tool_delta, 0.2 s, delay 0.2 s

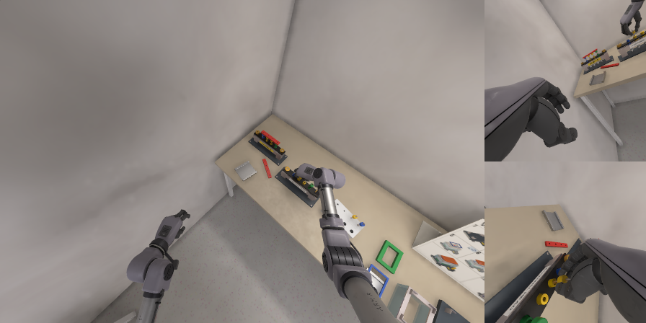R 326 836 349, 16 96 22, -82 1 57, 12, tips 16 32 124, 21 58 126, 5 59 125, -12 43 56, -28 40 51. L -255 760 99, 9 94 33, -24 34 -91, 38, tips 15 -20 125, 23 -73 125, 5 -73 125, -11 -40 66, -27 -37 59. Base. Head 0 62. Camera 968, 0 88 47, 100 0 0

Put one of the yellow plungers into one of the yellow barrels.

R500500500500500500503t500498500i500501500m500501500r500500500l500500500 L500500500500500500501t500500500i500500500m500499500r500500500l500500500 B500500500
